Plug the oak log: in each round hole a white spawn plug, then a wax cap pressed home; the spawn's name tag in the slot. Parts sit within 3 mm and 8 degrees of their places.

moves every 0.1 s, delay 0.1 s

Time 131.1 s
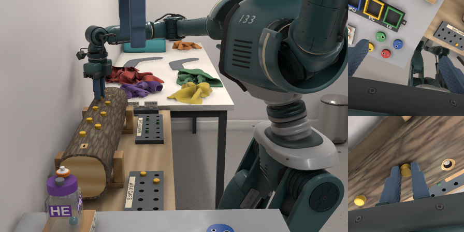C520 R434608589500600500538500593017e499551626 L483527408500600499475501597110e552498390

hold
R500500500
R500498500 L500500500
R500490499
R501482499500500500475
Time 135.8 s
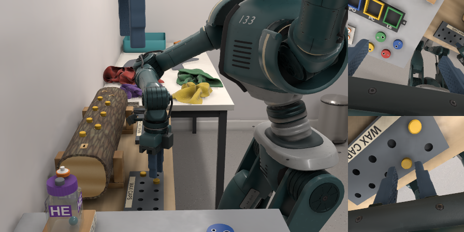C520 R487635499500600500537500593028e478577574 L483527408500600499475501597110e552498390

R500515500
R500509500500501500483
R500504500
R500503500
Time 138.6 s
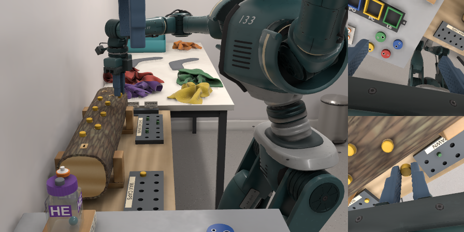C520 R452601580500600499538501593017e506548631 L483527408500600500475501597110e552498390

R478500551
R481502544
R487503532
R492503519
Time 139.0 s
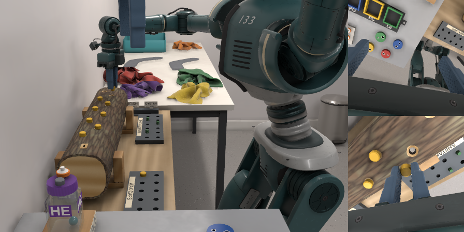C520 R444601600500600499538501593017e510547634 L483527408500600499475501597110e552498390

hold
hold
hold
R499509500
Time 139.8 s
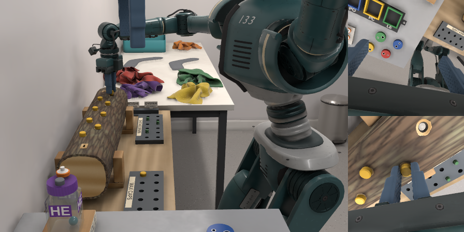C520 R442607603500600500538500593017e510548634 L483527408500600499475501597110e552498390

R499505499500500500510
R499502501500500500508
hold
hold
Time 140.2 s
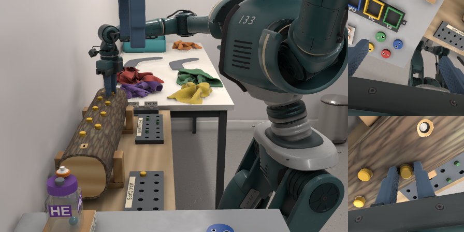C520 R442608603500600500538500593025e510548634 L483527408500600499475501597110e552498390

R501498499
R501490499
R500482500500500500475
R500486500
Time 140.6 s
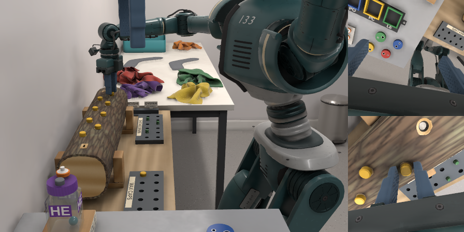C520 R442606603500600500538500593021e510548634 L483527408500600499475501597110e552498390

R500497500
R500504500
R500507500
R500510500
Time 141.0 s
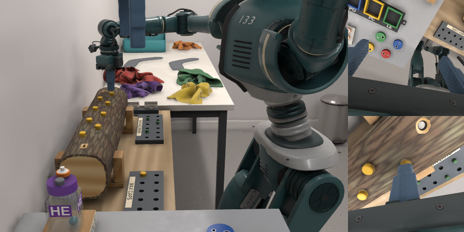C520 R442604603500600500538500593000e510547634 L483527408500600499475501597110e552498390

R500513500
R500514500
R500518500
R500518500
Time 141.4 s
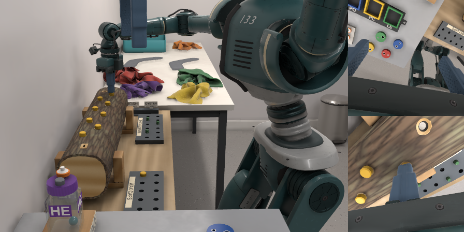C520 R442606603499600500538501592000e510548634 L484527407500600500475500597110e552498390

hold
hold
hold
R500499500
R501484496500499499528e500492501
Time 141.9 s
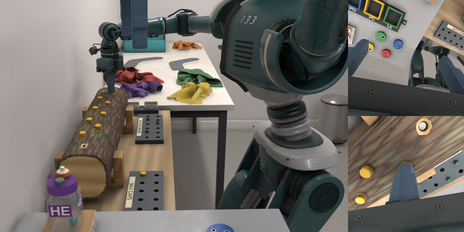C520 R442606603499600500538501592000e510548634 L484527407500600500475500597110e552498390

R507481479e499493500
R516488460
R519500450
R518505449
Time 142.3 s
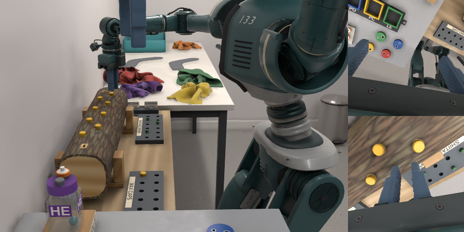C520 R446601592500600500537500593023e509547634 L483527408500600499475501597110e552498390

R518507450
R519508449
R519510449
R519512450
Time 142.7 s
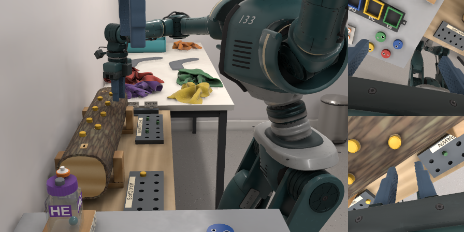C520 R454604571500600500537500593028e503550629 L483527408500600499475501597110e552498390

R518513451e476509479
R518514451
R518516451
R518518452
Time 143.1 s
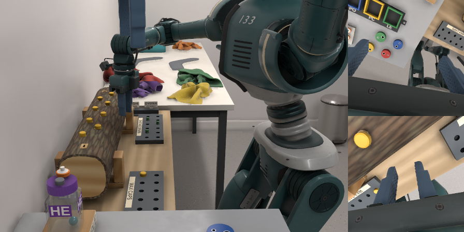C520 R462610550500600500537500593028e493554620 L483527408500600499475501597110e552498390

R518520453
R517521453
R517523454
R516525455
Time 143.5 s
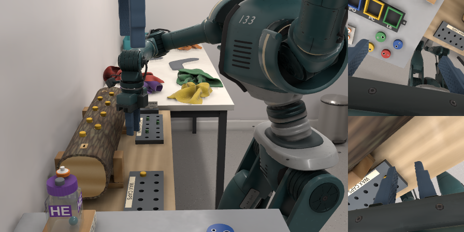C520 R470619530500600500537500593028e483562606 L483527408500600499475501597110e552498390

R516529458
R514531462
R510528472
R506521484
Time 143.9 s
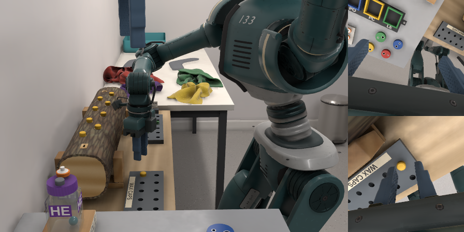C520 R476631513500600500537500593028e479571589 L483527408500600499475501597110e552498390

R502511494
hold
R500500500
R500500500
R500502500
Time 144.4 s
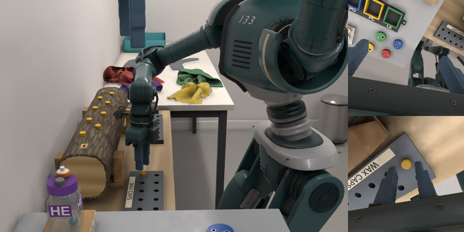C520 R477635510500600500537500593028e479574585 L483527408500600499475501597110e552498390

R500509500
R500516500
R501515499
R500509499500500500483
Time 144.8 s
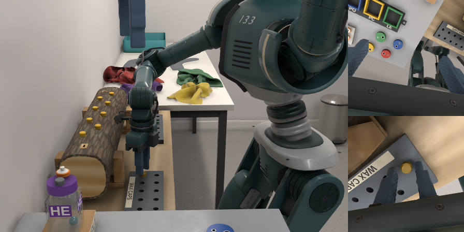C520 R477639510500600500537500593028e480576585 L483527408500600499475501597110e552498390

R500505500
R500503500
hold
R500502500500500500491
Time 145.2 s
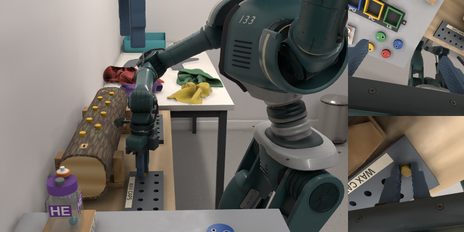C520 R477641510500600500537500593017e480577584 L483527408500600499475501597110e552498390

R500502500500500500492
R500500500
R500491500
R500479502
R495466513
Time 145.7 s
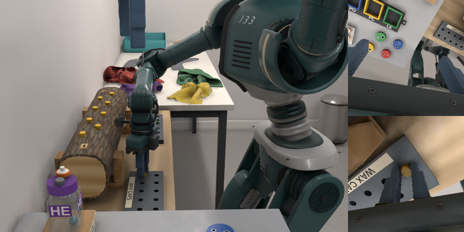C520 R477640510500600500537500593017e480576585 L483527408500600499475501597110e552498390

R490459526
R485460536
R483464541
R482468544
